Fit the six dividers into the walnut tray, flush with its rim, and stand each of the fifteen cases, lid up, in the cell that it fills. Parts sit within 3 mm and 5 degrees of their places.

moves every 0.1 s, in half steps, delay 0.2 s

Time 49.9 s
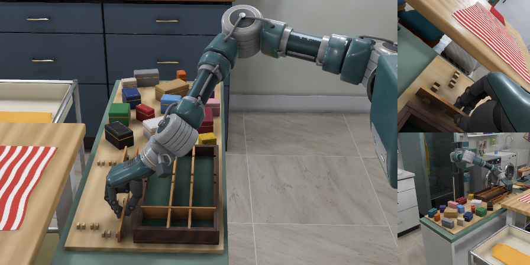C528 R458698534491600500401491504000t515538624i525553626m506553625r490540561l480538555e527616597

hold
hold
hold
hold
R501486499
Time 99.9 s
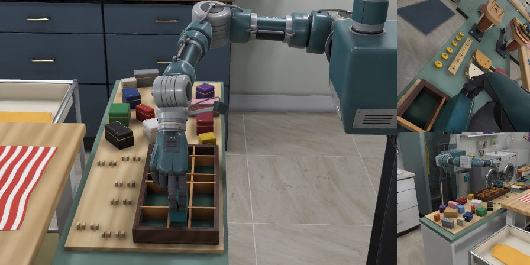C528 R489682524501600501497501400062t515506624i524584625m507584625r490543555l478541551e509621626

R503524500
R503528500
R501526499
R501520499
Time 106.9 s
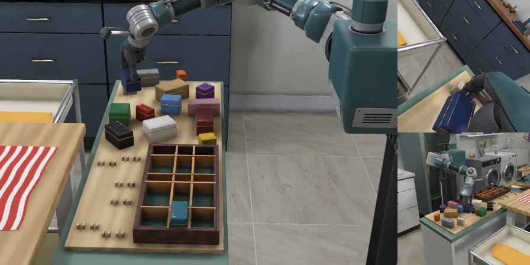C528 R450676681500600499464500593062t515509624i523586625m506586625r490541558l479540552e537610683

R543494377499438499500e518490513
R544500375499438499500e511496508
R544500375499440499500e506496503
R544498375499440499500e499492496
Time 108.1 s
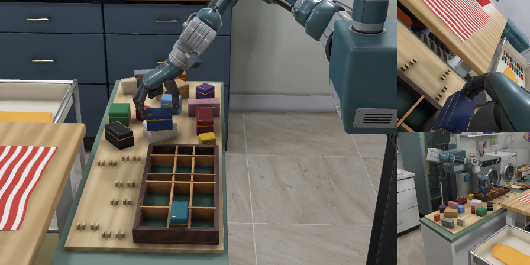C528 R476672604500600500401501486062t515509624i523586625m506586625r490542556l478541551e537602681

R543500377499438499500e459498448
R542500378499438499500e459498442
R542498378497440500500e459498434
R542498378499440501500e457502427
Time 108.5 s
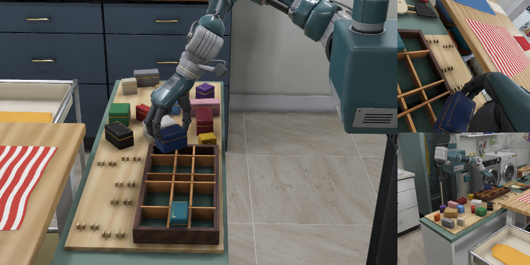C528 R484672578500600501417501444062t515509624i523586625m506586625r490542556l478541551e528601670

R542498378499440501500e458508420
R540500377500440500500e458518414
R540500377499438499500e461526408
R542500378497438500500
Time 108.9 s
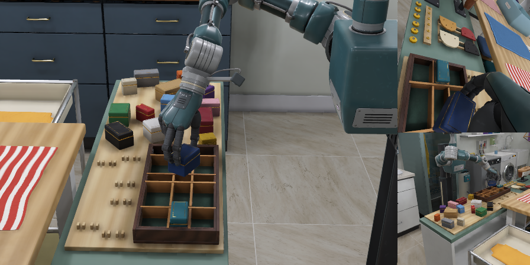C528 R493672552500600501450500413062t515509624i523586625m506586625r490542556l478541551e519601654

R540504385499444501500
R531526418499460501500
R517542455499476501500
R507532484
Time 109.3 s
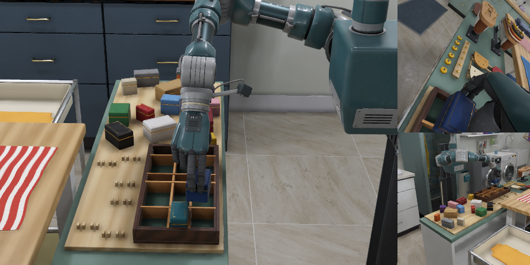C528 R501673527500600500490500400062t515509624i523586625m506586625r490542556l478541551e511608633

hold
R501500501
hold
hold
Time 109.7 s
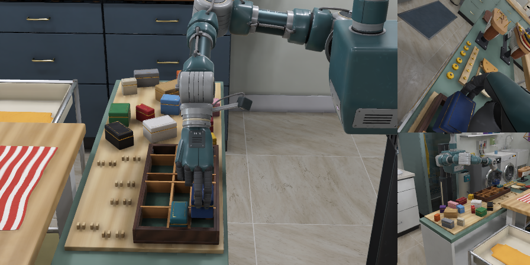C528 R502678524500600500497500400062t515509624i523586625m506586625r490542556l478541551e510614628

hold
R503500500
hold
R501500501
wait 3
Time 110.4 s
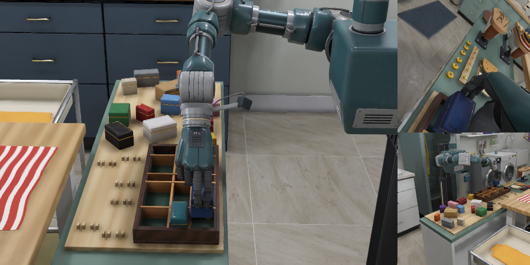C528 R502679524500600500497500400062t515509624i523586625m506586625r490542556l478541551e510614628

R503510497
R504520496501498499500
R503522497e499510493
R503518500
R503516500
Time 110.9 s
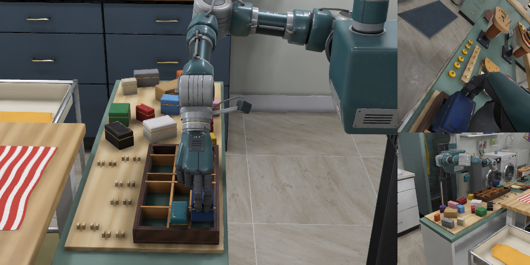C528 R502681524501600500498500400062t515509624i523586625m506586625r490542556l478541551e509616628

R504518499
R501524499
R501528499
R501526499
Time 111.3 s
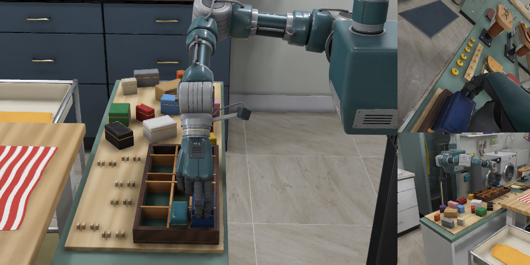C528 R502685524501600500498500400062t515509624i523586625m506586625r490542556l478541551e509617627

R504520499
R504514499
R501508499
hold
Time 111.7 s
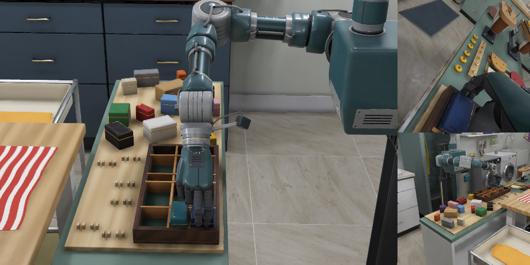C528 R502691524501600500498500400062t515509624i523586625m506586625r490542556l478541551e509620626

hold
R503500500
hold
Rt500511500i500494500m500494500r500501500
Rt500504500i500498500m500498500
R501502499t500499500i500501500m500501500r500499500
Rt500499500i500502500r500499500
R503500500t500499500i500502500m500502500
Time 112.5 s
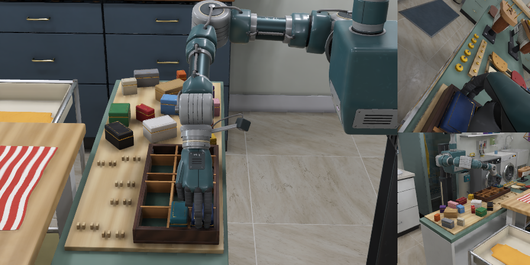C528 R502691524501600500498500400063t515508624i523586625m506586626r490543556l478541551e509621626

R503492500t500498500i500503500m500503500
R501480501500502500500t500494500i500505500m500506500r500500501l500499501
R496454510500508500500t500492500i500507500m500507500r500500503l500499504e504464516
R489434526500520500500i500505500r500499503l500499503
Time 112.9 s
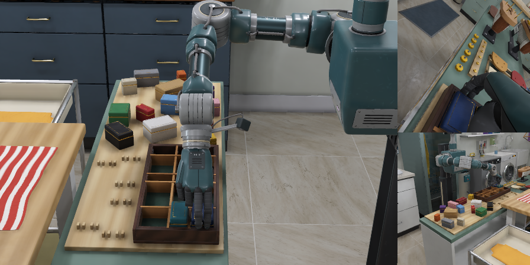C528 R502691524501600500498500400068t515506624i523589626m506588625r490542557l478541551e509621627

R474446564500544500500r500499507l501499506
R458474599500566500500r500499505l501499504
R450492616500578500500r500500504l501499504
R450498616501580499500r500500502
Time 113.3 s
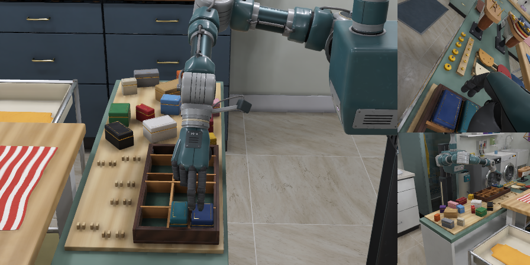C528 R499680531500600500481500402082t515498624i524595626m506595625r490540561l478540556e511610633

R450500613501582499500l500500501
R450500613501582499500r500500501e526496565
R450500613501582499500e524498555
R448502615503582500500e522502547
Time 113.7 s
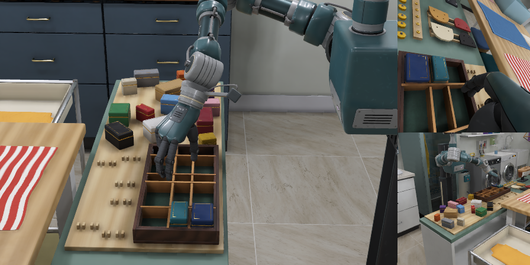C528 R488679556501600499430500429082t515498624i524595626m506595625r490540565l479539559e517604651

R446502615503582500500e520502539
R447500616503582500500e517502531
R447500616503582500500e513504524
R447500616503582500500e509504517
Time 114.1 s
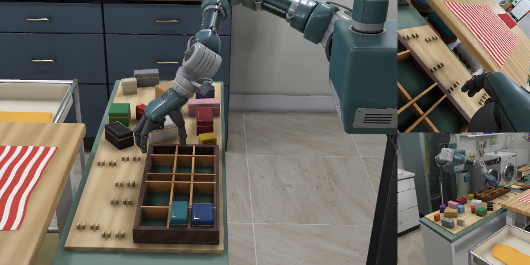C528 R477679581500600498402500480082t515498624i524595626m506595625r490540566l478539560e522603662

R447502616503582500500e504506510
R447500616503584500500e500508503
R447500616503584497500e496512499
R446500615503582497500e493516496
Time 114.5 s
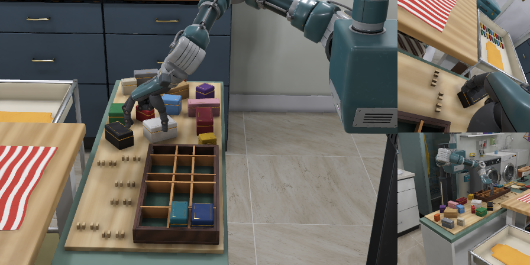C528 R465679606499600499408500539082t515498624i524595626m506595625r490540566l478539560e525604667

R446500615501582499500e487516487
R448500615503582500500e483518480
R448502615503580500500
R451508606503576500500
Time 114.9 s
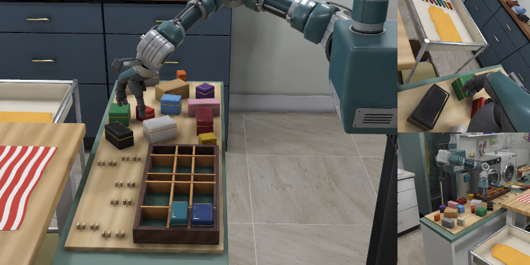C528 R452679635500600499453501588082t515498624i524595626m506595625r490540566l478539560e523607666

R467528574503554500500
R483544537501528501500
R496534513501510501500
hold
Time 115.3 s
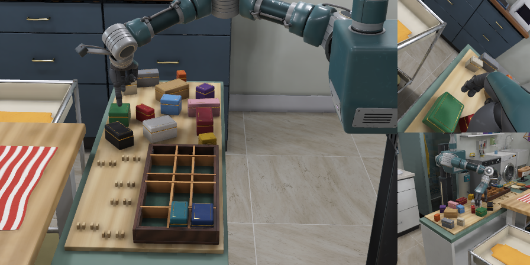C528 R444682653501600499496501600082t515498624i524595626m506595625r490540566l478539560e519613661

hold
hold
hold
hold
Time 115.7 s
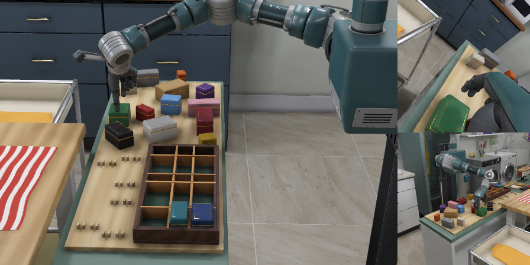C528 R443687655500600500501500600082t515498624i524595626m506595625r490540566l478539560e518617660

R503498497
R504498496
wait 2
R501498499
hold
R501508499t500505500i500496500m500495500
R503524500
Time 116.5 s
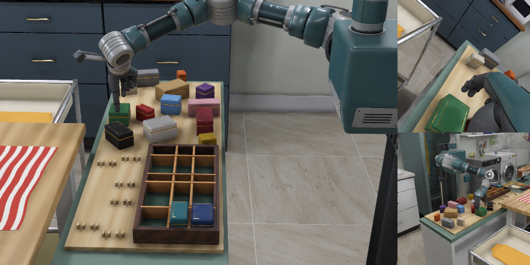C528 R443687655500600500501500600082t515498624i524595626m506595625r490540566l478539560e518616660

R501532501t500505500i500496500m500495500
R501528501t500505500i500496500m500495500e494514492
R503518500499500499500t500505500i500496500m500495500
Rt500505500i500496500m500495500
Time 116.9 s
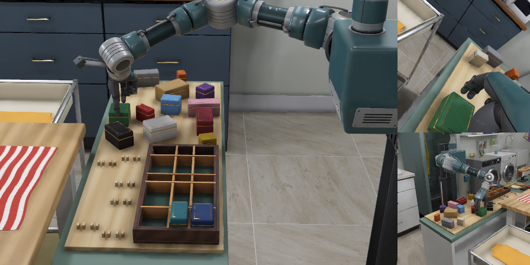C528 R443693656500600500501500600070t515504624i523590626m506589625r490540566l478539560e518619659

Rt500499500i500496500m500495500
Rt500499500i500496500m500500499
Ri500496500m500501500
Ri500495500
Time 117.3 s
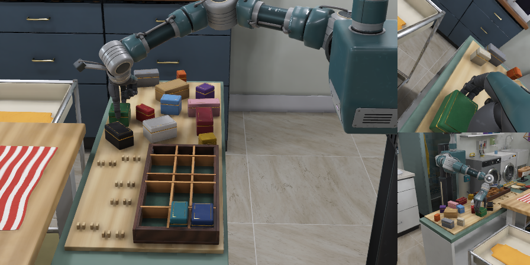C528 R443694656501600499501501600065t515505624i523586626m506585626r490540566l478539560e517620659

Rt500506500i500499500m500497500
Rt501512500i500497500m500493499r500500497l501501498
Rt501517500i500494500m500492499
Rt501515500r500500497l501500497
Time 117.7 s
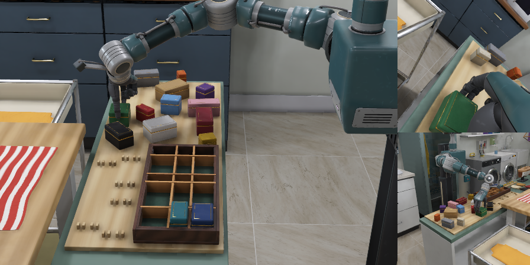C528 R443694656501600499501501600064t515505624i524584626m506585625r490540566l478539560e517620659

Rt501515499i499491499m500492499r500500497l501500498
R501486499l500500498
R501464499r500500497l500500498
R504432493500498503500
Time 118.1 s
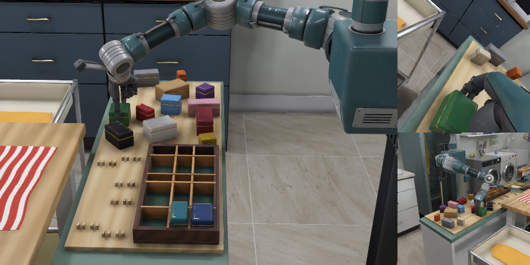C528 R443693656501600499501501600062t515507625i524584625m506584625r490540562l479539556e517620659

R507402484500492500500i499493500r500501497l500501498e516448510
R514402457500472500500e518440513
R523436416500446500500r500501498l500501498e520452517
R530472389500426500500e519470518
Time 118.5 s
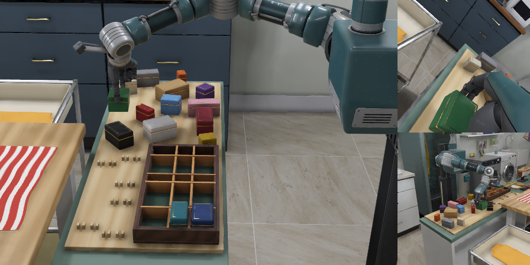C528 R444678654500600499496501600062t515507624i523584625m506584625r490541559l479540554e519613661

R530492381500420500500e513480513
R533498381499420499500r500501499l500501499e509486508
R533498381499418499500e506492506
R533498381497418500500e504492501
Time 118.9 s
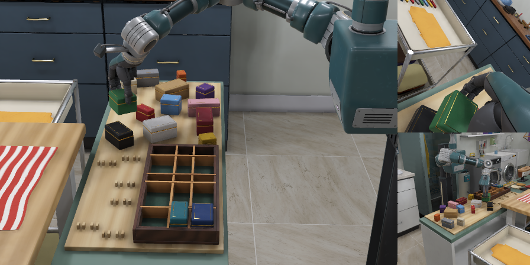C528 R449672631500600500446500584062t515507624i523584625m506584625r490541557l478541552e523604664

R533498381497420500500i500492500r499501499l500500499
R533498381499420501500
R530500381499420501500e491504489
R530500381499418499500e489504483
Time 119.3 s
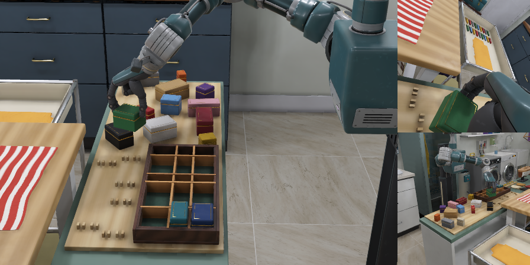C528 R457672603500600500405500531062t515507624i524584626m506584625r490543556l478542551e524602664

R530498381499418499500e484508476
R532500382497420500500e481512470
R530498381497420500500e479516465
R530498381497420500500e474520455
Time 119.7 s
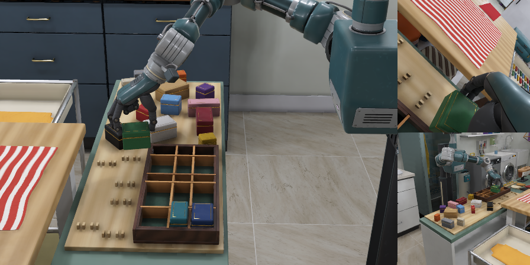C528 R462672581501600500402501479062t515507624i524584626m506584625r490543556l478542551e521603660

R529498380497420500500e471526446
R529498380499420501500e468538438
R529498380499420501500e468550430
R529500380497420500500e470560417
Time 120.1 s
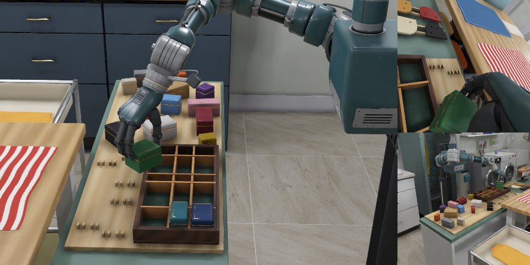C528 R468671556501600500431501428062t515507624i524584626m506584625r490543556l478542551e516606650

R529500382499420501500e472568400
R525514401499432501500e484560408
R519536435499456501500
R511540469499478501500
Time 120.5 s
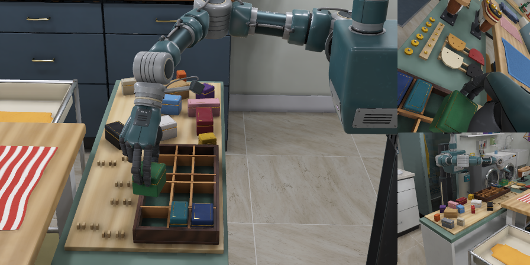C528 R474672531501600500482500402062t515507624i524584626m506584625r490543556l478542551e510617632

hold
R501504499499498501500
hold
hold
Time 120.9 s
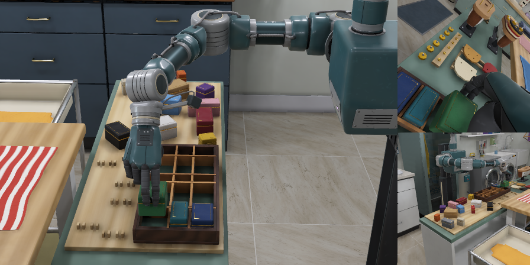C528 R476678525501600500497500400062t515507624i524584626m506584625r490543556l478542551e509625623

R504510499501500501500
R504522499
R504524499501498501500
R501518499
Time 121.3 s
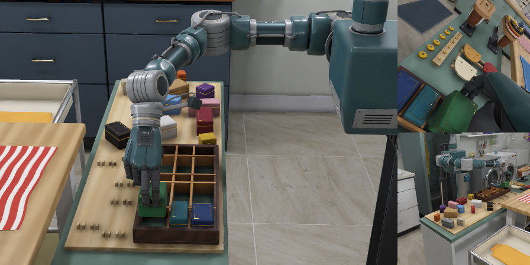C528 R476679525500600500497500400062t515507624i524584626m506584625r490543556l478542551e509625623

R501516499
R503518500
R503524500
R503528500
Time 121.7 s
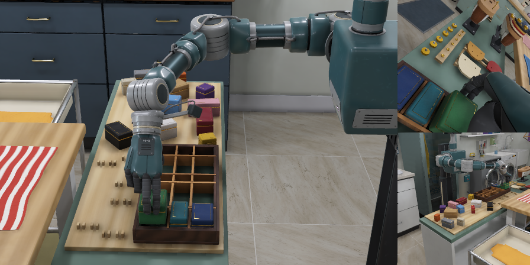C528 R476684525499600500498500400062t515507624i524584626m506584625r490543556l478542551e509628622

R501526499
R501520499
R503514500
R503508500
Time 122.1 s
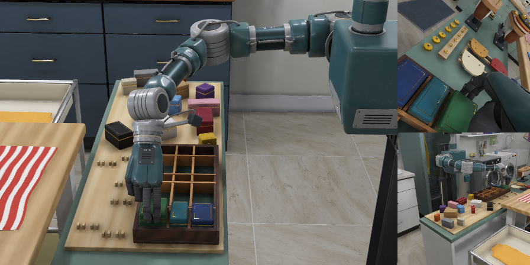C528 R476689525500600500498500400062t515507624i524584626m506584625r490543556l478542551e509631622

hold
hold
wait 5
R503500500t500508500i500496500m500496500
R503502500t500501500i500499500m500499500
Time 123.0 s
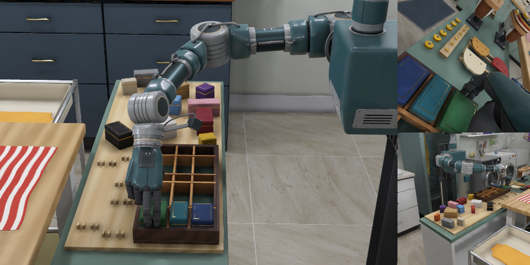C528 R476691525499600500498500400062t515507624i524584626m506584625r490543556l478542551e509633622

Rt500499500i500501500m500501500
R503498500t500499500i500502500m500502500
R503492500t500498500i500503500m500502500
R503478500t500498500i500503500m500503500e499486499
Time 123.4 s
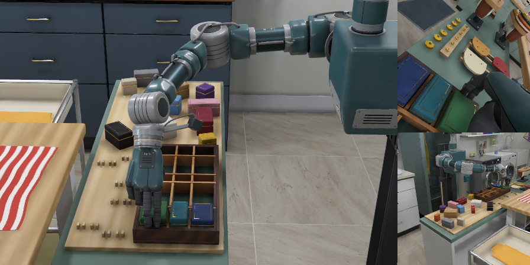C528 R476691525499600500498500400065t515505624i524585626m506585625r490543556l478542551e509633622

R501448507501502499500t500495500i500506500m500507500r500499504l501499503e499466507
R499424521501504499500t500497500m500506500e499454524
R493426561500510500500r501497504l501498506e503452559
R489444599500516500500r500499505l500499503
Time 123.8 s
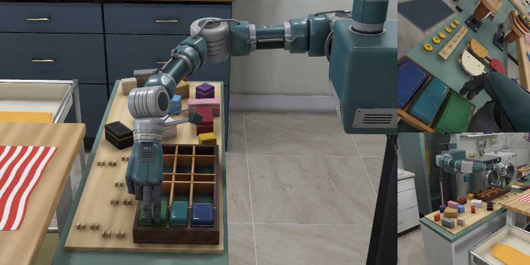C528 R476684526500600500497500400074t515501624i524591626m506591626r490542558l478541552e509626625

R487470625500522500500r500499505l500500503
R487488630500522500500r500500504l500500502
R488500632501522499500e536496611
R488500629501522499500l501500501e542494603
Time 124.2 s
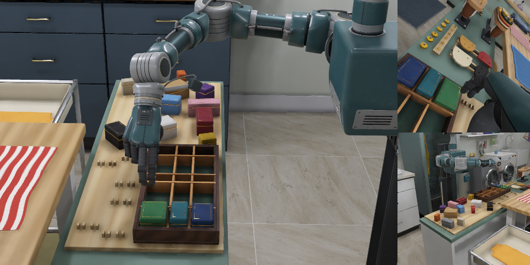C528 R474674544499600500486500401077t515501624i524592626m506593625r490540563l478540557e511621641

R487498627500522500500r500500501l501500501e549498599
R485500629500522500500e554502593
R487500630501522499500e557504584
R487498630501522499500l500500501e560508579
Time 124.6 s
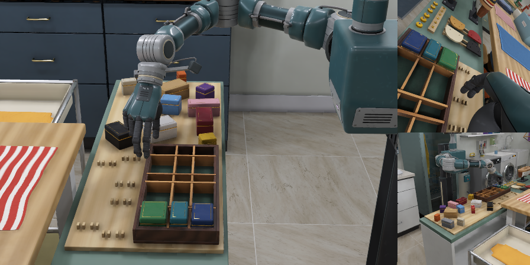C528 R471674572499600500470500404077t515500624i524592626m506593625r490540565l479540558e520620664

R485498629500522500500e563506570
R485500629500522500500e564504563
R485500629501522499500e563508556
R485496629501522499500e557506548
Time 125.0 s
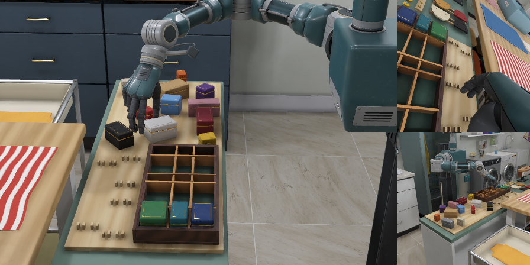C528 R467674601499600500455499411077t515500624i524592626m506593625r490540566l479539559e533620682

R485500629500522500500e553510541
R485498629501522501500e550510535
R487500627501522501500e547508529
R487500619501520501500e535504521
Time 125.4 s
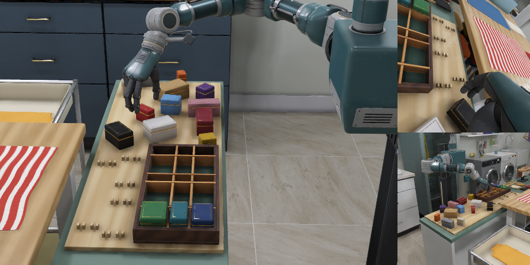C528 R464674629500600499441499419077t515500624i524592626m506593625r490540566l479539560e546622692

R491506592501516499500
R495510557501510499500
R499510524
R500502506501502501500
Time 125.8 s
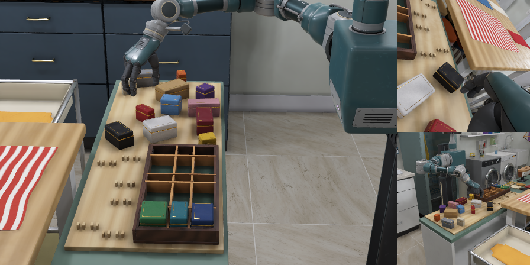C528 R462674654500600499430499429077t515500624i524592626m506593625r490540566l479539560e554623697

hold
hold
hold
hold
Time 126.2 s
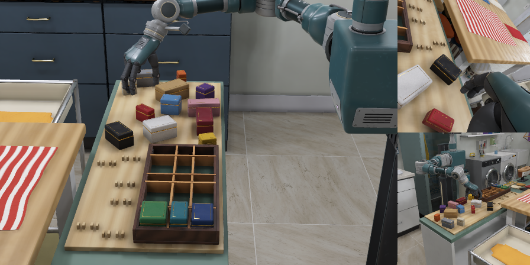C528 R461676658500600500428500430077t515500624i524592626m506593625r490540566l479539560e555624698

hold
R501498496
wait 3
R503510497t500506500i500496500m500495500
R503524497500498500500
R503530497t500505500m500495500
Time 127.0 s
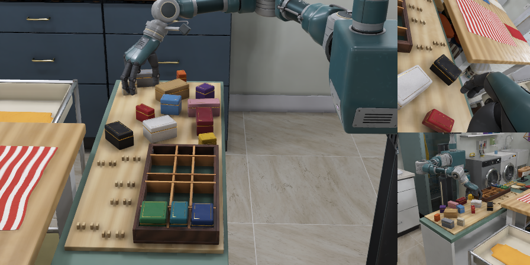C528 R461676657500600500428500430077t515500624i524592626m506593625r490540566l479539560e555624698

R503526497500498500500t500505500i500496500m500495500
R503524497t500505500m500495500
R503524497t500505500i500496500m500495500
R503522497500498500500t500505500i500496500m500495500
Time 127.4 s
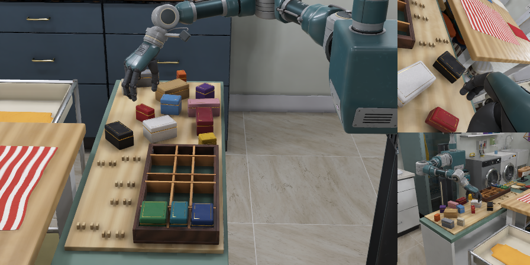C528 R461681657500600500429500429065t515507624i524588626m506586625r490540566l479539560e555626697

R503522497t500504500i500496500m500495500
R503520497t500504500i500495500m500495500
R503518497t500504500i500495500m500495500
R503516497t500504500i500495500m500495500
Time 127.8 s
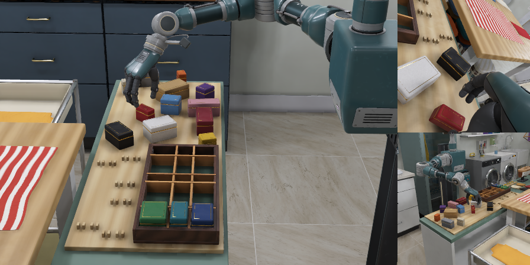C528 R461686657500600500430500428053t515513624i524582626m506580626r490540566l479539560e554628697

R503516497500498500500t500504500i500495500m500495500
R501514499t500504500i500494500m500495500
R501512499t500504500i500494500m500494500
R503512497t500504500i500494500m500494500
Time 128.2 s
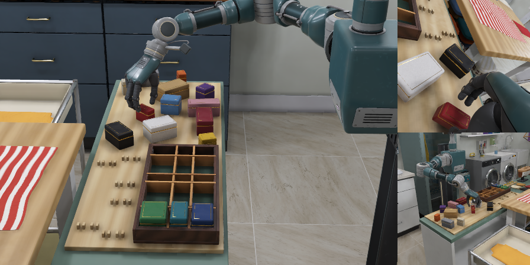C528 R461690657500600500430500428042t515518624i524576626m506573626r490540566l479539560e554629697

R503510497t500504500i500494500m500494500
R503506497t500504500i500494500m500494500
Rt500504500i500493500m500494500
Rt500505500i500493500m500494500
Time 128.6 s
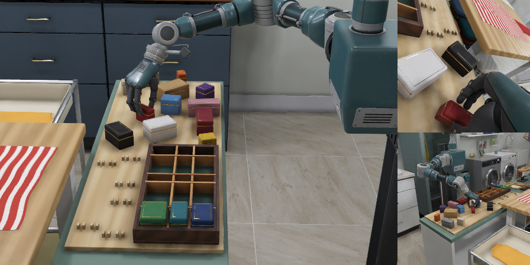C528 R461693657500600500431500428030t515522624i524568626m506566626r490540566l479539560e554630697

Rt499500500i500493500m500500499
Rt500506499i499497499m500497498
Rt501512497i499496498m500495497r500500497l500500498
Rt502518495i498494497m500492497
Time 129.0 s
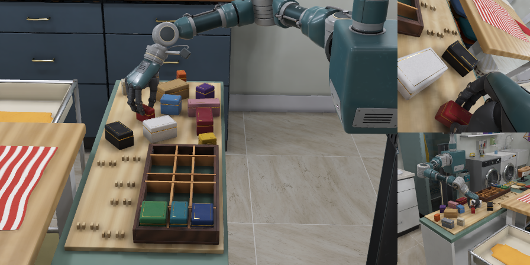C528 R461694657500600500431500428024t515523625i524562627m506562626r490540566l479539560e553630697

Rt502516496r500500497l501500497
R501494499t501516496i499492497m499491497r500500497
R501478499r500500497l501501498e497488500
R501454496r500500497l500500498
